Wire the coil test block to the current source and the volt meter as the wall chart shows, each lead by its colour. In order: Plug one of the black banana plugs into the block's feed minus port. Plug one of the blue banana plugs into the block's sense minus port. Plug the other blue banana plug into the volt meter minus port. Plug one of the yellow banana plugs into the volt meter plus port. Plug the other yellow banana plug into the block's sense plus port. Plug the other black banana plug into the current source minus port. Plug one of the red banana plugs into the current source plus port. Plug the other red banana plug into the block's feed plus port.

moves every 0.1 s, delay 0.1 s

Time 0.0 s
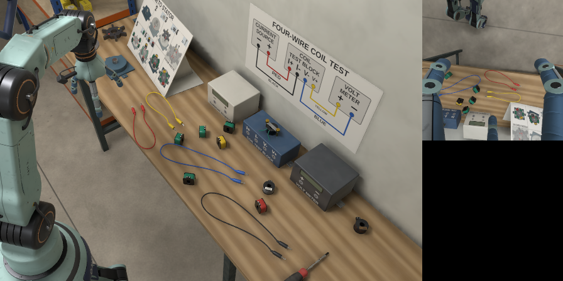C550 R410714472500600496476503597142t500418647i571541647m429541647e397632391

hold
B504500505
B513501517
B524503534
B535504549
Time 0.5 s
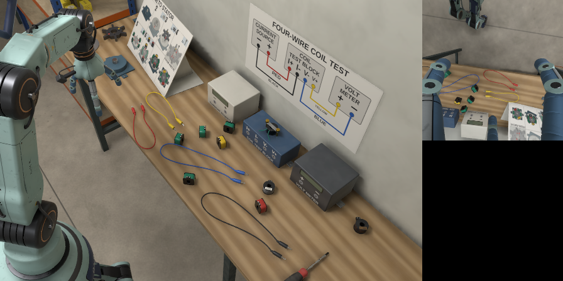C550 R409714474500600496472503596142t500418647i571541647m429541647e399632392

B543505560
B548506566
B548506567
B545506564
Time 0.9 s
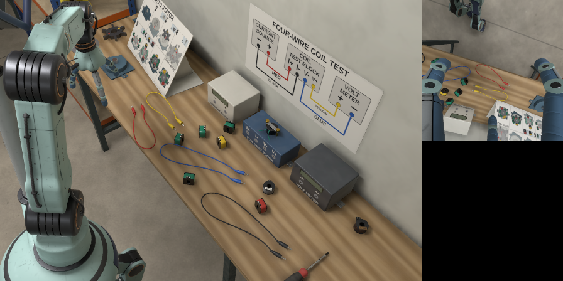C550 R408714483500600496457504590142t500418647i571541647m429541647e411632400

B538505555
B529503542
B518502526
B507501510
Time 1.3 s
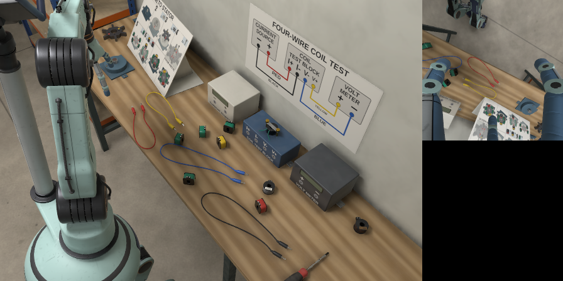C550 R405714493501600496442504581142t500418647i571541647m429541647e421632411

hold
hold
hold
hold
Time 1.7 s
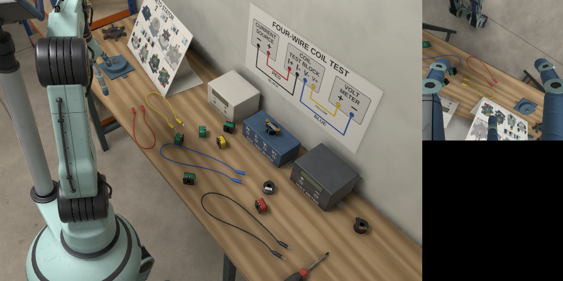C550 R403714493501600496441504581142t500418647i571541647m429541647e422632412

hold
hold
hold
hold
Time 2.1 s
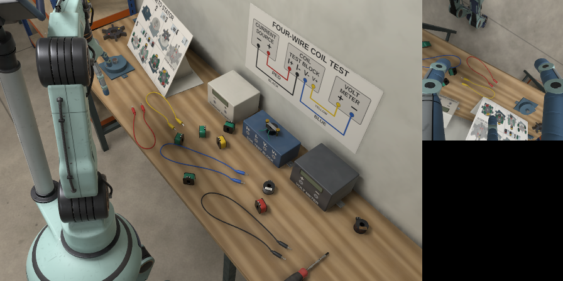C550 R404714493501600496441504581142t500418647i571541647m429541647e422632412

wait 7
R501500499t500501500i499500500m501500500
R505500497500502500500t500512500i490494500m510494500
R510500493500505500500
R520500487500509500500t500511499i491495499m509495499
R530499480500513500500t500507499i491495499m509495499
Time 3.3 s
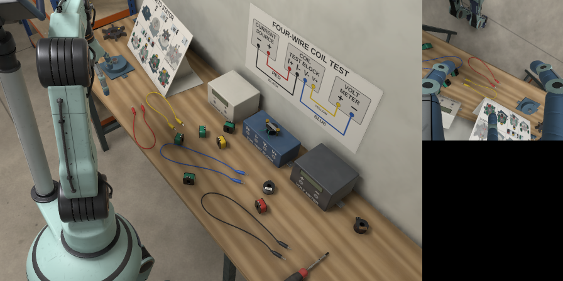C550 R406714491501600496444504583129t500428647i563536647m437536647e423632411

R540500473500517500500t500506500i490495500m510495500
R547500468500520500500t500505500i490494500m510494500
R551500466500521500500t500505500i489494500m511494500
R551500466500522499500t500507500i490494500m510494500
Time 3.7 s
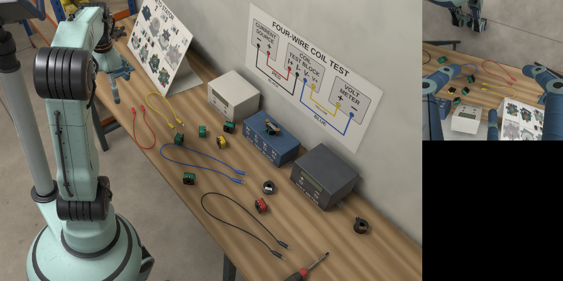C550 R423714480499600497466503594107t500436647i552530647m448530647e426629398

R551500465500522499500t500508500i490494500m510494500
R550500465500522499500t500509500i490494496m510494496
R551500464500523499500t500509500i490494493m510494493
R550500465499522499500t500509500i489494488m511494488
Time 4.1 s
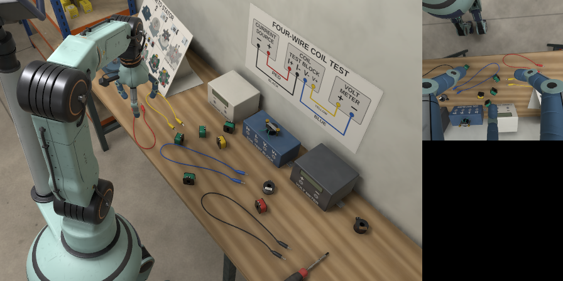C550 R445714465498600498499502600082t500445647i540523646m460523646e424628385

R551500464499522499500t500510498i489494489m511494489
R551500464499522499500t500512493i490494493m510494493
R550499464499522498500t500512489i491494497m509494497
R550499464499522498500t500512488i495497499m505497499
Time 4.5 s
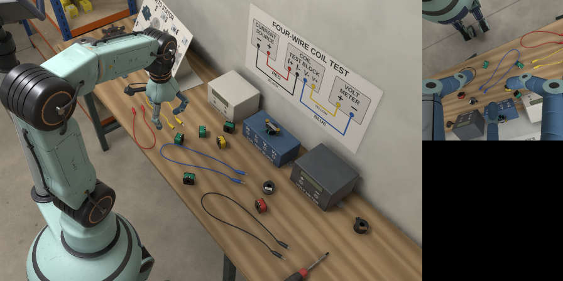C550 R466714449497600499532502595052t500458644i526515633m474515633e419628382

R550500464500522499500t500510493i495497500m505497500
R550502463500522499500t500508497i496498500m504498500
R550505462499522499500t500506499
R549511462499522499500t500505500
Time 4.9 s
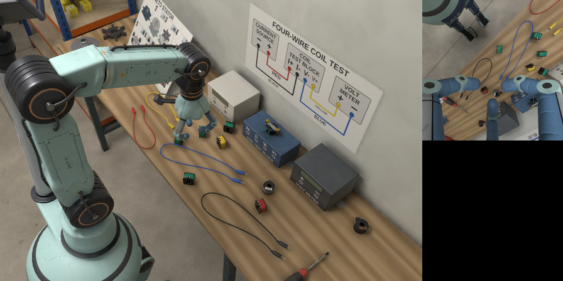C550 R488714433498600500561501579033t500472633i520511633m480511633e418628388

R551521461499523498500t500505500
R550531461499522498500t500504499i498499499m502499499
R549539462499522499500t500506497i494496496m506496496
R549545461499522499500t500501499i498499499m502499499
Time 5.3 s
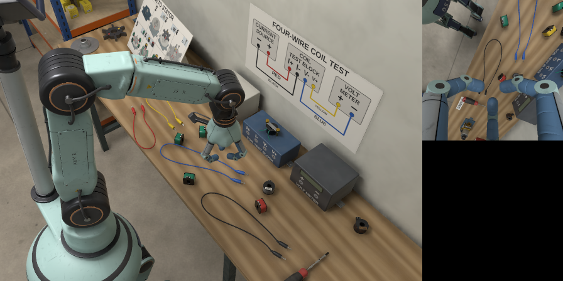C550 R509723417498600501584501555026t500478633i517510632m482510632e431630395

R549548461499522499500t500500501i502501501m498501501
R548550460499522499500
R547549461499522498500
R546550462499522498500
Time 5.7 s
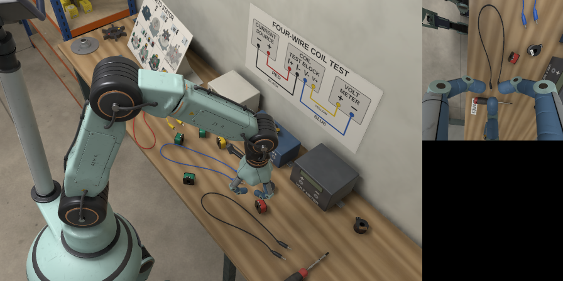C550 R529743400498600500597502524023t500479632i517510632m483510632e455637395

R540549467500518499500
R533549473500515499500
R523542482499510498500
R514534490499506498500
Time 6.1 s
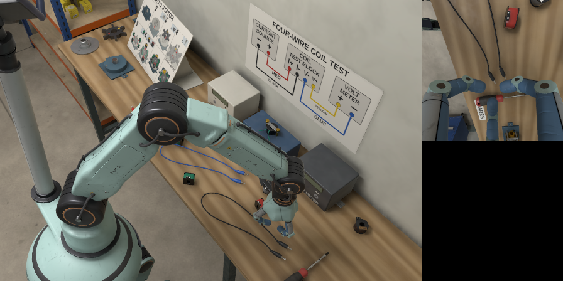C550 R546764385499600501600501496025t500479633i518510632m482510632e476650391

R507523496
R502514499500501500500
R500507500
hold
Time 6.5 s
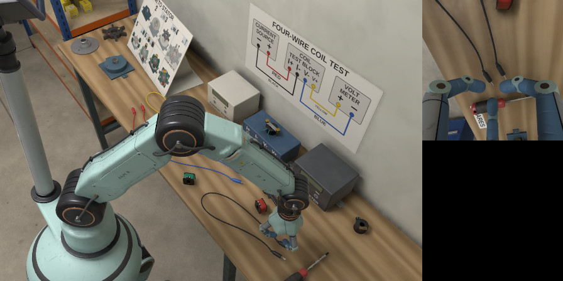C550 R550774382500600500600500490025t500479633i518510632m482510632e483656389

hold
hold
R499503505
R499507510500499499500
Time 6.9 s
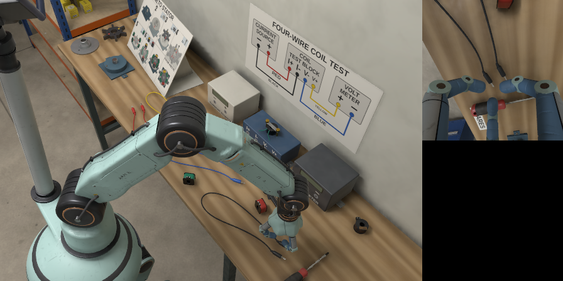C550 R550775382500600500600500490025t500479633i518510632m482510632e483657389

R499514512
R499520511500499500500
R500526506500499500500
R500530502
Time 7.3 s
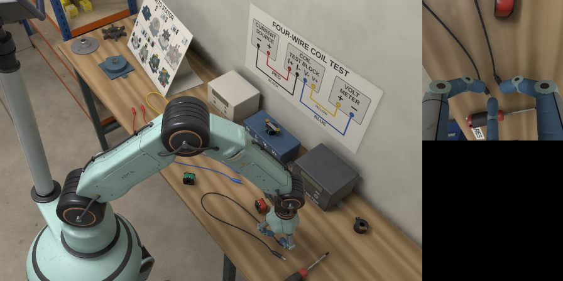C550 R549782387500600500600500492025t500479633i518510632m482510632e485659391

R500528500
R500524500
R500516500
R500509500t500506500i496498500m504498500
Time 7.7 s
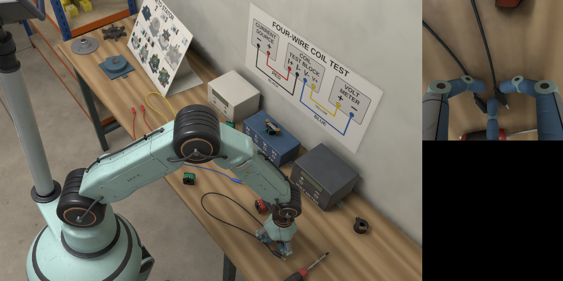C550 R549794387500600500600500492025t500479633i518510632m482510632e491665392

R500504500
Ri496498500m504498500
Rt500504500i496498500m504498500
Ri496498500m504498500
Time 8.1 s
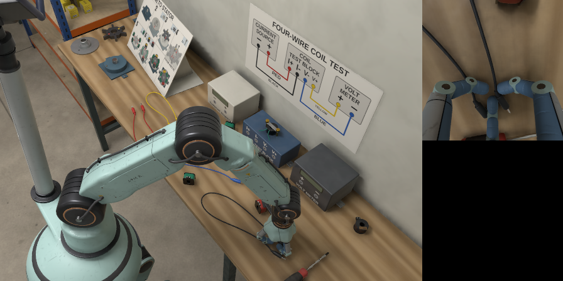C550 R549795387500600500600500492016t500485632i514508632m486508632e492667392

Rt500503500i496498500m504498500
Rt500504500i496498500m500500501
Ri501500500m499501500
Rt500504500
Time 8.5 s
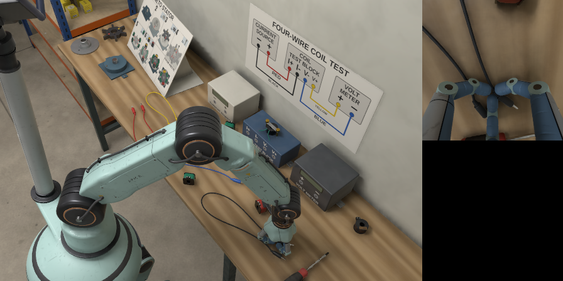C550 R549795387500600500600500492008t500489632i511506632m488507632e492667392

Rt500504500
Rt500504501
Rt500504501
Rt500504501
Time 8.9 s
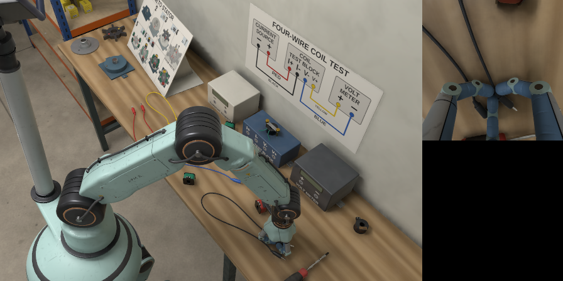C550 R549795387500600500600500492007t500494632i512507632m488507632e492667392

Rt500505500
Rt500501500
Rt500509492i487492490m513492490
Rt500517484i476485477m524486478
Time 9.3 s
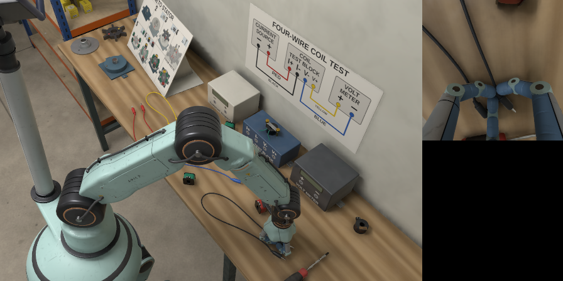C550 R549795387500600500600500492006t500497632i512508632m487507632e492667392

Rt500522477i471482466m528483468
Rt500519482i475484473m523486476
R500497500t500516487i479486480m520488481
R500494500t500513490i483488485m516490486
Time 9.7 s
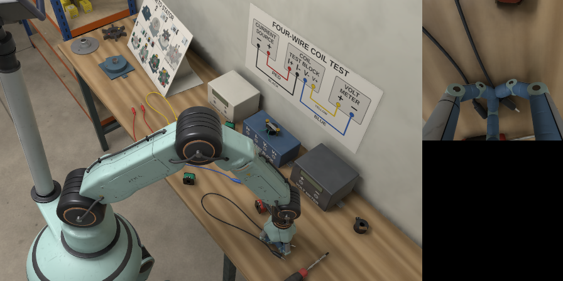C550 R549795387500600500600500492000t500499630i509507630m492505630e492667392

R500490500t500510493i486490490m512493490
R500486500t500511492i485490489
R499480500i484490488m513493488
R499474500t500512490
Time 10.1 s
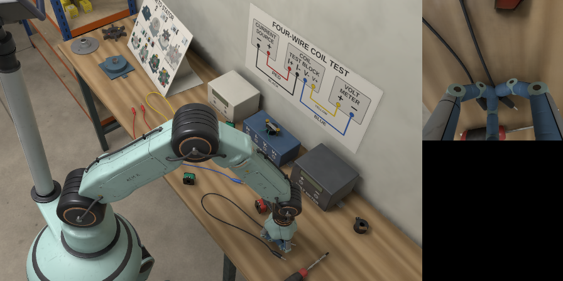C550 R549790387500600500600500492000t500499632i510507631m493504632e490664392

R499471500i483489486m514492486
R500471500t500513489i482488485
R500475500m515491485
R500481500t500514488i481488484m516491484
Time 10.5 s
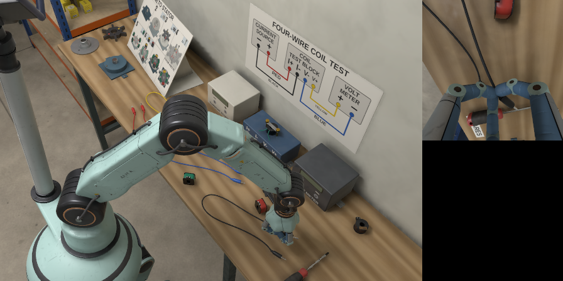C550 R549778387501600500600499492000t500499632i510507631m493504632e484658392

R500490500i480487483
Rt500515487m517490482
Ri479487482m518490482
Rt500516486i479486481m518489481
Rt500516485i478486480m519489480
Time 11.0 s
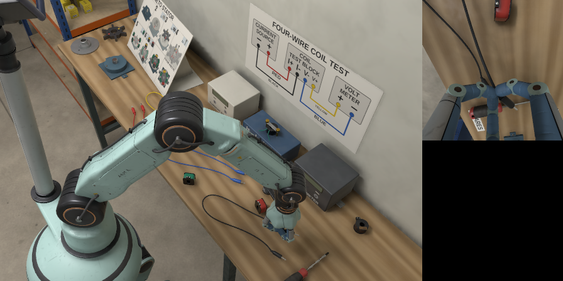C550 R549774387500600500600500492000t500500632i510507631m493504632e482655392

R500496500t500517485i477485479m520488479
R500489500t500517484i477485478m520488478
R500479500
R499471501t500518483i476484476m521487476
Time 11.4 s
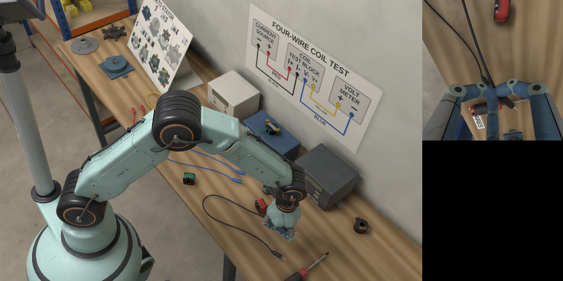C550 R549771387500600500600500492000t500500632i510507632m493504632e481654392

R497467508500497500500i475484476m522487476
R494468517500493500500t500519482i475484475m522487475
R489476530500489499500t500519481i474483474m523486474
R485485542499486499500t500520481i474483473m523486473
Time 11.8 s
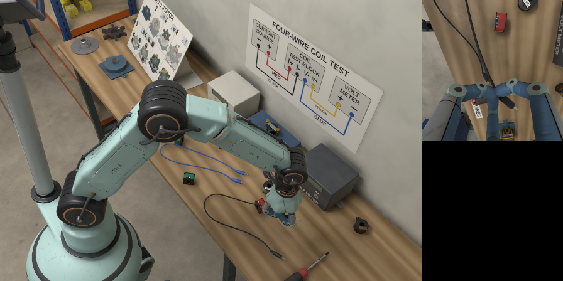C550 R547757392501600500600499499000t500500632i510507632m493504632e474649393

R482493551499482499500t500520480i473483472m524486472
R480498558500480499500
R478500560501479499500t500521479i473482471m525485471
R479500560501479499500t500522477i472481468m526484468
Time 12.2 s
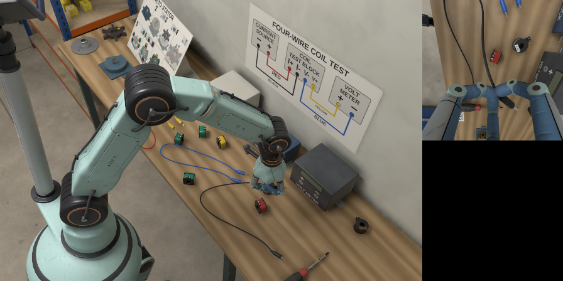C550 R539755415503600499596497526000t500500632i509508631m493504632e466644401

R478500560500479499500
R479501560500479499500t500520480i474483472m524486472
R479507560501479499500t500518483i476484476m522487476
R480514558502479500500t500516485i478485480m519488480
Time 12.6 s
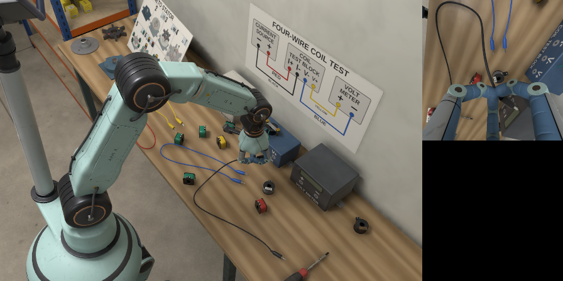C550 R530755441505600500583496555000t500500632i509508632m493505632e462643409

R481524555502480500500t500514488i481487484m517490484
R483534549501483499500t500512490i483488487m514492487
R487542538501487499500t500510492i486490490m511494490
R493546527501490500500t500508494i489492493m508496493
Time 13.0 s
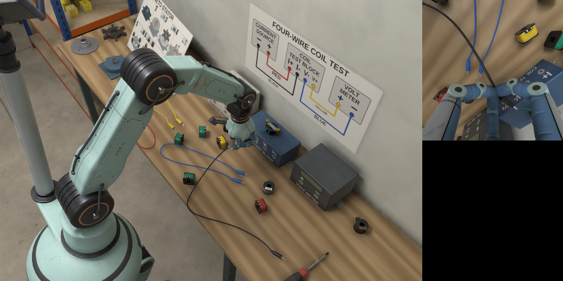C550 R523765462506600503567494574000t500500632i510507632m493504632e463649420

R500542516501495500500t500507495i490493494m507496494
R505535510i491493494m506497494
R506524505t500504497i494495497m503499497
R505514503i493494496m504498496
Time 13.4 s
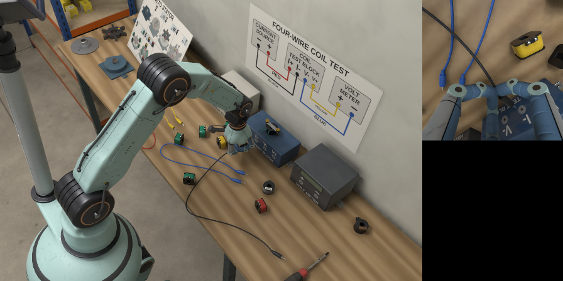C550 R522784471505600504560494580000t500499633i510507633m493504633e470659429

R502506501t500505496i492494495
Rt500506496m505497495
Rt500506495i491493494m506497494
Rt500507495i490493494m507497494
R501500500t500507494i489492493m507496493
